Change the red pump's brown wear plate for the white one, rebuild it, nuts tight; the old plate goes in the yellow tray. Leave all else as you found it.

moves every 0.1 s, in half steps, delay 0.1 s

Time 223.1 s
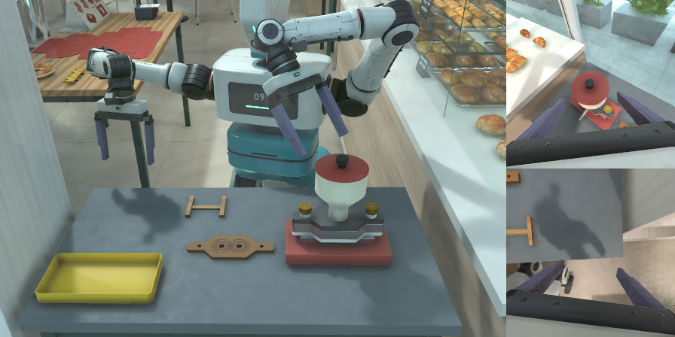C532 R402678554497599487403500523128e372631628 L531632491543577453426500433127e575580539

L495478504
hold
hold
hold
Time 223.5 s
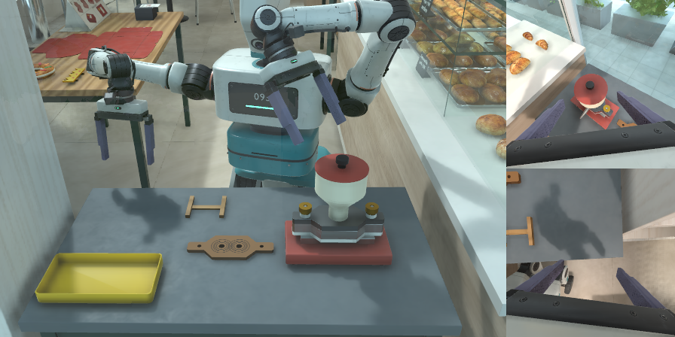C532 R402678554497599487403500523128e372631628 L530627492543577453426500432127e574579540

B500500503
L500500500 B500500512
B500500526
L502500499 B500500539
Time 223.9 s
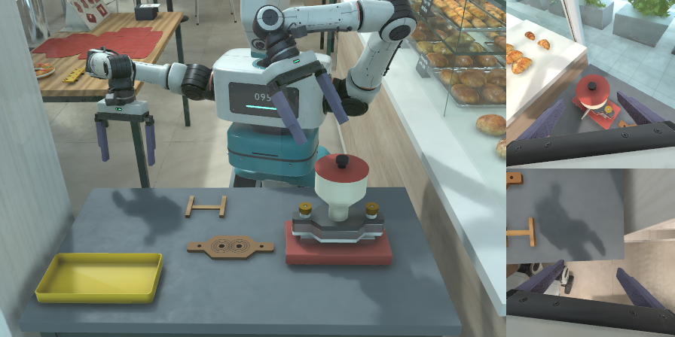C532 R404678551497599486402500520128e372631626 L533627493544577454428500431127e575579541

R501500497 B500500551
L503500501 B500500560
R502500499 L503500501 B500500567
B500500572
